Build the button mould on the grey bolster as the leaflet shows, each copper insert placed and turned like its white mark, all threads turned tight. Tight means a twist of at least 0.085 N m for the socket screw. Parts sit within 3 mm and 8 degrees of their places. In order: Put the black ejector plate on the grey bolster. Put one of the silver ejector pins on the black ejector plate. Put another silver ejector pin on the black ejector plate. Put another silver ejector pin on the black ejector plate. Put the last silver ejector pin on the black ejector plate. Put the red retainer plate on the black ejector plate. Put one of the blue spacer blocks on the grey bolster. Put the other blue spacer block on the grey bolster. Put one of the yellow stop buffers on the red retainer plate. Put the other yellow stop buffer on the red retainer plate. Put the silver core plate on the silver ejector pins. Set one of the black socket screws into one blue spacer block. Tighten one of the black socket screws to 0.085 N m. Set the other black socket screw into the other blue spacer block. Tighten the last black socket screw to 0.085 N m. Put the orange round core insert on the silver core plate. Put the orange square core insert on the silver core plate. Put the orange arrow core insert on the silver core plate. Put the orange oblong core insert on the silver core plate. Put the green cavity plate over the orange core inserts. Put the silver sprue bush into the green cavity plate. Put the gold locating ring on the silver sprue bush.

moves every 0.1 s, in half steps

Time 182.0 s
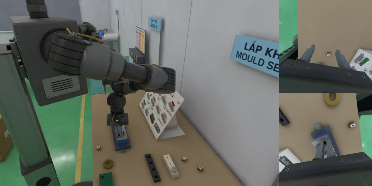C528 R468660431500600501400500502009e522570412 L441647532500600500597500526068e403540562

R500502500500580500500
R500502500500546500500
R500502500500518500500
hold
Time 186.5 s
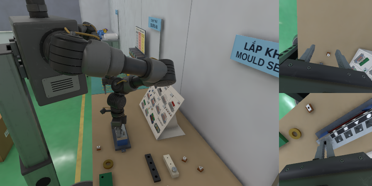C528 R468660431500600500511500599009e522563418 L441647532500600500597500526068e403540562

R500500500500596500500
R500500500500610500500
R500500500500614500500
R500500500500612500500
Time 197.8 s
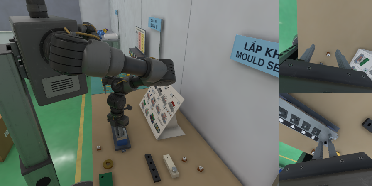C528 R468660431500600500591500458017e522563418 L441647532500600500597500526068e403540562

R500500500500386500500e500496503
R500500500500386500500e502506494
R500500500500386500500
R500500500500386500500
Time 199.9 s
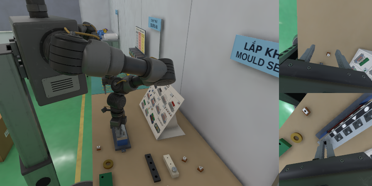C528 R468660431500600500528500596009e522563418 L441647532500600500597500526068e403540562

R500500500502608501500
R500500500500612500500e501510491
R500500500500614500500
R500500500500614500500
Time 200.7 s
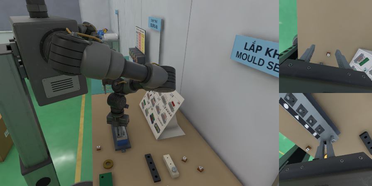C528 R468660431500600500595500468009e522569413 L441647532500600500597500526068e403540562

R500500500500616500500
R500500500500616500500e498504499
R500500500500612500500e500490510
R500500500500612500500
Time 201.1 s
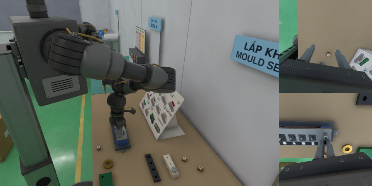C528 R468660431500600500540500408009e522569413 L441647532500600500597500526068e403540562

R500500500500614500500e500504497
R500500500500614500500
R500500500500614500500e499496504
R500500500500616500500e501490508
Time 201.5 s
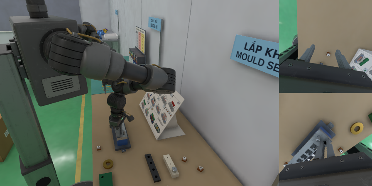C528 R468660431500600500460500408009e522570413 L441647532500600500597500526068e403540562

R500500500500616500500
R500500500500612500500
R500500500500614500500e500508493
R500500500502614501500e500488507
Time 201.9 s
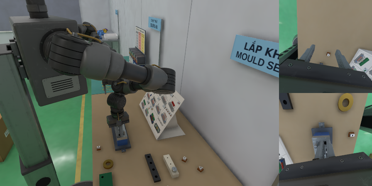C528 R468660431500600500406500467009e522570412 L441647532500600500597500526068e403540562

R500500500502606501500
R500500500500588500500e500498503
R500500500500560500500
R500500500500526500500
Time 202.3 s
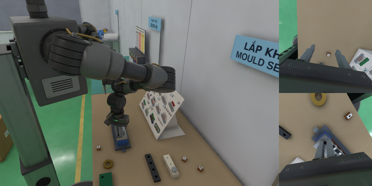C528 R468660431500600500404500529009e522569413 L441647532500600500597500526068e403541562

hold
hold
R500500500500500500510
R500500500500500500508
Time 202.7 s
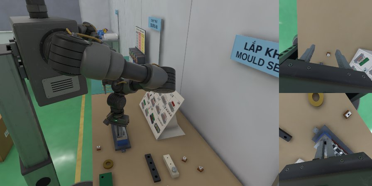C528 R468660431500600500405500532014e522569413 L441647532500600500597500526068e403541562

hold
hold
R500500500500496500500
R500500500500472500500
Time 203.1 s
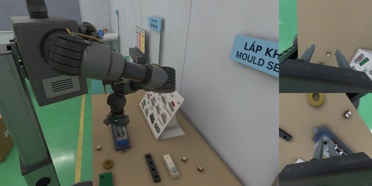C528 R468660431500600500405500531017e522569413 L441647532500600500597500526068e403541562

R500500500500444500500
R500500500500416500500
R500500500500398500500e499486512
R498500499500388500500
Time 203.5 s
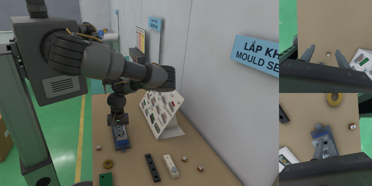C528 R468660431500600500403500477017e522568414 L441647532500600500597500526068e403541562

R500498500500384500500
R500498500500384500500e499486512
R501500498500386500500
R500500500500386500500
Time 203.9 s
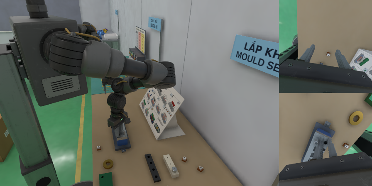C528 R468660431500600500451500413017e522565416 L441647532500600500597500526068e403540562

R500500500500384500500e497484515
R500500500500386500500
R500500500500386500500e498498503
R500500500500386500500e502508494
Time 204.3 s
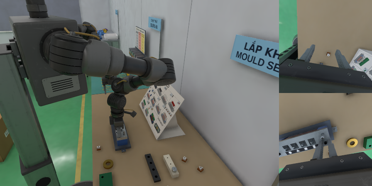C528 R468660431500600500531500405017e522563418 L441647532500600500597500526068e403540562

R500500500500384500500
R501500498500386500500
R500500500500386500500
R499500502502386501500e502502494
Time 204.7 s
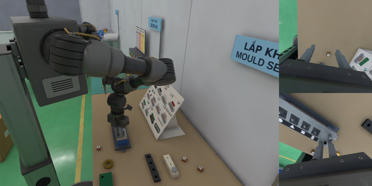C528 R468660431500600500591500459017e521562419 L441647532500600500597500526068e403541562

R500498500502386501500
R500500497500386500500
R500500500501386498500e498496506
R500500500500386500500e500512490
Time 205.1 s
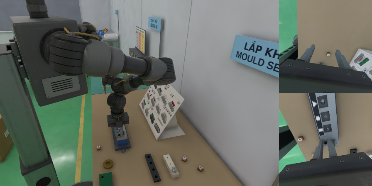C528 R468660431500600500592500539017e521562419 L441647532500600500597500526068e403540562

R500500500500386500500
R500500500500386500500
R501500498500386500500
R498500499500404500500e501500498
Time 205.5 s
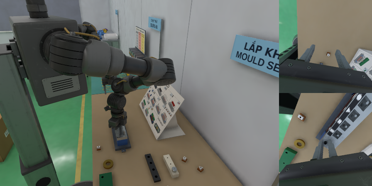C528 R468660431500600500534500594017e522562419 L441647532500600500597500526068e403540562

R500498500500424500483e501512488
R500500500500458500500
R500500500500484500500
hold
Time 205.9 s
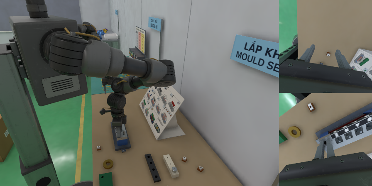C528 R468660431500600500499500600009e522564418 L441647532500600500597500526068e403540562

R500500500500506500500
R500500500500528500500
R500500500500556500500
R500500500500584500500
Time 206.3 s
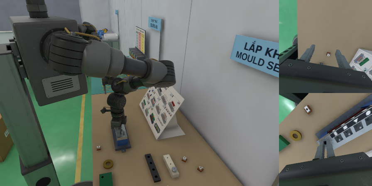C528 R468660431500600500519500598009e522565417 L441647532500600500597500526068e403540562

R500500500500604500500
R500500500500612500500
R500500500500612500500
R500500500500614500500e501510491
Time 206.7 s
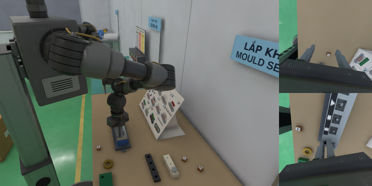C528 R468660431500600500582500557009e522568414 L441647532500600500597500526068e403540562

R500500500500614500500
R500500500500614500500
R500500500500616500500
R500500500500614500500e500496503
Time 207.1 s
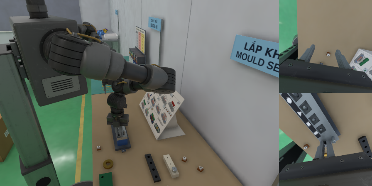C528 R468660431500600500598500478009e522570412 L441647532500600500597500526068e403540562

R500500500500614500500e500486510
R500500500500614500500
R500500500500616500500
R500500500500614500500e499510494
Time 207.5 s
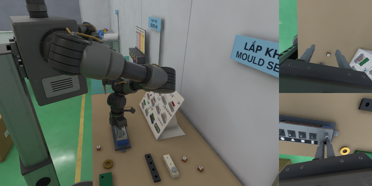C528 R468660431500600500550500413009e522570412 L441647532500600500597500526068e403540562

R500500500500614500500e500490510
R500500500500614500500
R500500500500614500500e500500500
R500500500500612500500
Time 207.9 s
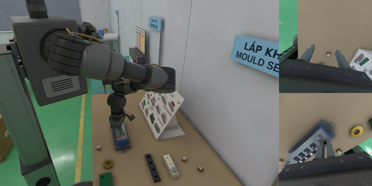C528 R468660431500600500471500404009e522569412 L441647532500600500597500526068e403541562

R500500500500614500500e498504499
R500500500500616500500e500490507
R500500500500614500500
R500500500500614500500e500504497
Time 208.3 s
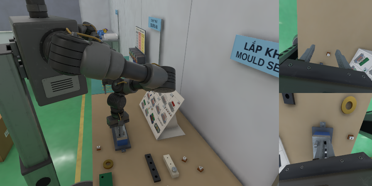C528 R468660431500600500410500457009e522569413 L441647532500600500597500526068e403540562

R500500500500612500500
R500500500500598500500
R500500500500576500500
R500500500500542500500
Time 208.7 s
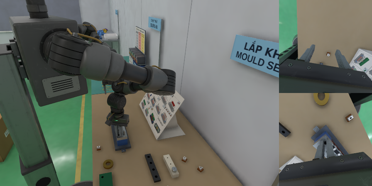C528 R468660431500600500403500524009e522571411 L441647532500600500597500526068e403540562

hold
hold
hold
R500500500500500500510
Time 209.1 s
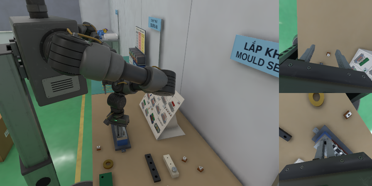C528 R468660431500600500405500531009e522572411 L441647532500600500597500526068e403541562

R500500500500500500508
hold
hold
R500500500500486500500
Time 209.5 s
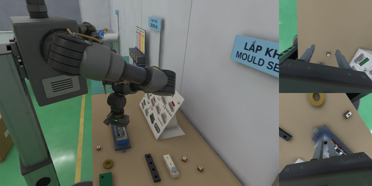C528 R468660431500600500405500530017e522572411 L441647532500600500597500526068e403541562

R500500500500460500500e501492506
R498500499500430500500
R498500499500406500500
R500500500500390500500e502486511
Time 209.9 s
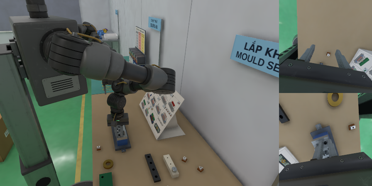C528 R468660431500600500403500476017e522570412 L441647532500600500597500526068e403540562

R500500500500386500500
R500498500500386500500
R498500499500386500500e502486511
R501500498500386500500
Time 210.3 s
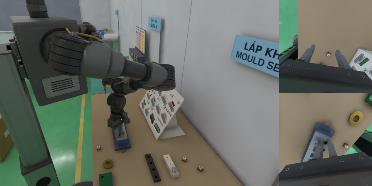C528 R468661431500600500452500412017e522567415 L441647532500600500597500526068e403540562

R500500500500386500500
R500500500500386500500
R500500500500386500500e501484513
R500498500500384500500
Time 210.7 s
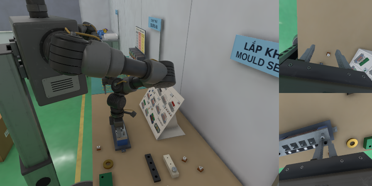C528 R468660431500600500532500405017e522565417 L441647532500600500597500526068e403540562

R500498500500388500500
R500500500500388500500
R500500500500386500500e501506496
R500500500500386500500
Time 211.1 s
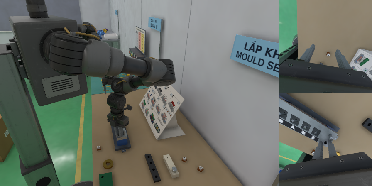C528 R468660431500600500591500458017e522563418 L441647532500600500597500526068e403540562

R501500498500384500500
R500500500500386500500
R500500500500386500500e502504494
R500500500500386500500
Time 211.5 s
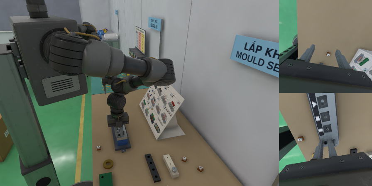C528 R468660431500600500592500538017e521563419 L441647532500600500597500526068e403540562

R500500500500386500500
R500500500500386500500
R500500500500386500500e504506491
R500500500500396500500
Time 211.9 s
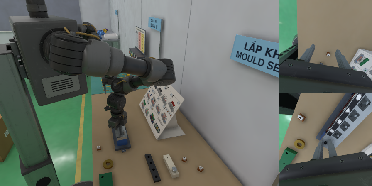C528 R468660431500600500535500594017e521563419 L441647532500600500597500526068e403540562

R500500500500414500500
R500500500500440500483
hold
hold
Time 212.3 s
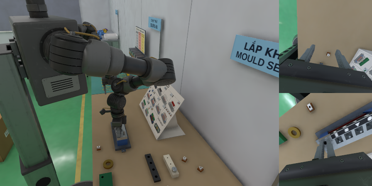C528 R468661431500600500501500600010e521563419 L441647532500600500597500526068e403540562

R500498500500500500500
R500498500
hold
R500498500500514500500
R500498500500542500500
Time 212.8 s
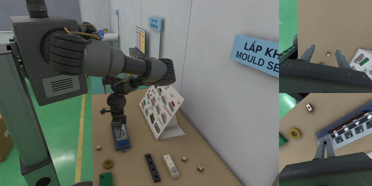C528 R468661431500600500508500600009e522563419 L441647532500600500597500526068e403540562

R500498500500572500500
R500498500500596500500
R500498500500608500500
R500498500500612500500
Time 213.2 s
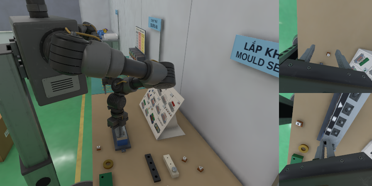C528 R468661431500600500570500572009e522565416 L441647532500600500597500526068e403540562

R500498500500614500500
R500498500500616500500
R500498500500612500500e501510491
R500498500500614500500
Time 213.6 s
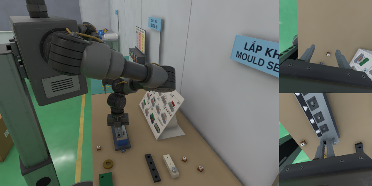C528 R468661431500600500600500497009e522568414 L441647532500600500597500526068e403540562

R500498500501614498500
R500498500501614498500
R500498500500614500500e501492506
R500500500500614500500e502484511
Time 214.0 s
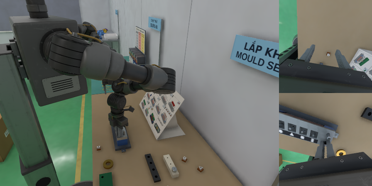C528 R468661431500600500566500425009e522570412 L441647532500600500597500526068e403540562

R500500500500612500500
R500500500500616500500
R500500500500614500500e499510494
R500500500500614500500e500490510
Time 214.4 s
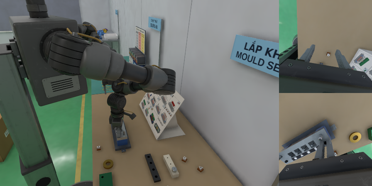C528 R468661431500600500489500401009e522571412 L441647532500600500597500526068e403540562

R500500500500614500500e500488510
R500500500500614500500
R500500500500614500500
R500500500500614500500e501496506
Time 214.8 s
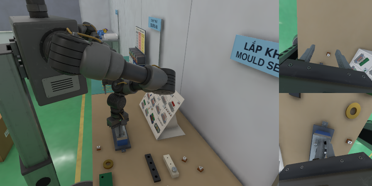C528 R468661431500600500420500441009e522571412 L441647532500600500597500526068e403540562

R500498500500614500500e502486511
R500498500500616500500
R500498500500604500500e500506493
R500498500500586500500
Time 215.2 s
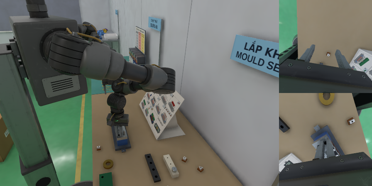C528 R468661431500600500401500514009e522570412 L441647532500600500597500526068e403540562

R500498500500558500500
R500498500502528501500
hold
R500498500500500500500
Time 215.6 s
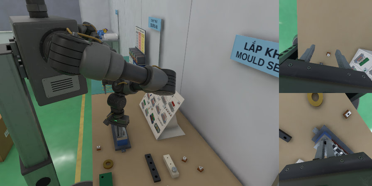C528 R468661431500600500406500533008e522571411 L441647532500600500597500526068e403540562

hold
hold
R500500500500500500510
R500500500500500500509
hold
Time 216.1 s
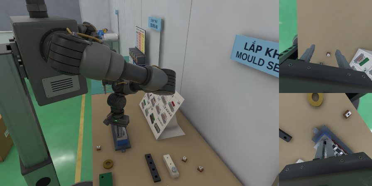C528 R468661431500600500405500533011e522571411 L441647532500600500597500526068e403540562

hold
R500500500500496500500
R498500499500472500500
R498500499500444500500
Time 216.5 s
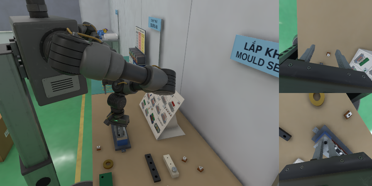C528 R468661431500600500403500525017e522571411 L441647532500600500597500526068e403540562

R500498500500416500500e501486513
R500498500500398500500
R500500500500388500500
R500500500500386500500e501486513
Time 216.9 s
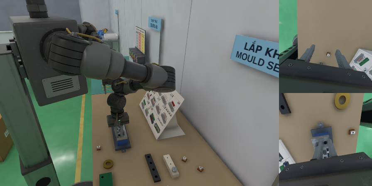C528 R468661431500600500409500458017e522569414 L441647532500600500597500526068e403540562

R501500498500386500500
R500500500500386500500
R500500500500388500500e499486512
R500500500500386500500
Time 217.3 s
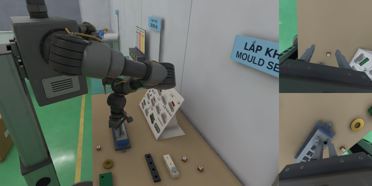C528 R468661431500600500470500405017e522566416 L441647532500600500597500526068e403540562

R500498500500386500500
R500500500500384500500e498486513
R500500500500386500500
R501500498500386500500e502504494
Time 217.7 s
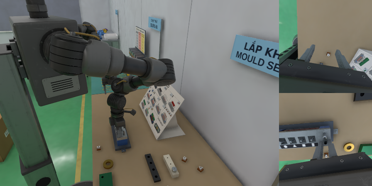C528 R468661431500600500550500413017e521563419 L441647532500600500597500526068e403540562

R500498500502386501500
R500500500502386501500
R501500498500386500500
R500500500500386500500e498504499
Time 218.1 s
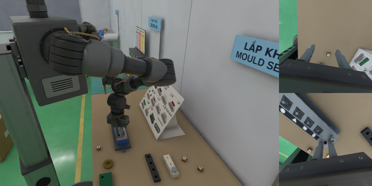C528 R468661431500600500597500477017e522563419 L441647532500600500597500526068e403540562

R499500502500386500500
R500500500500386500500
R500500500500384500500
R500500500500386500500e501510491
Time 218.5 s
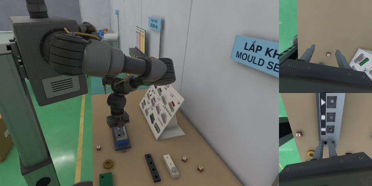C528 R468661431500600500582500557017e521562419 L441647532500600500597500526068e403540562

R500500500500388500500
R500500497500390500500
R501500498500404500500
R500500500500426500500
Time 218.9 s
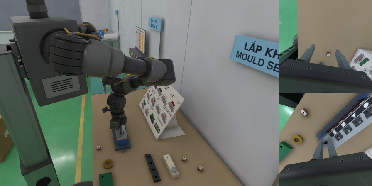C528 R468661431500600500520500598017e521563419 L441647532500600500597500526068e403540562

R499498502500456500500
hold
hold
hold
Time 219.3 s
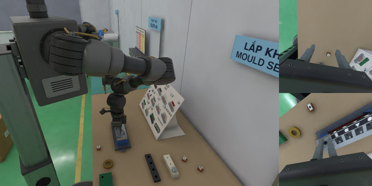C528 R468660431500600500501500600017e521562420 L441647532500600500597500526068e403541562

R501500498500500500483
hold
hold
hold
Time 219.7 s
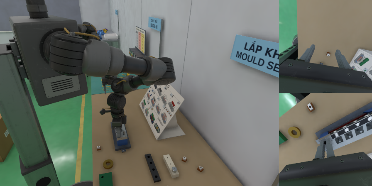C528 R468660431500600500500500600008e521562420 L441647532500600500597500526068e403541562

R500500500500512500500
R500500500500532500500
R500500500500554500500
R500500500500572500500
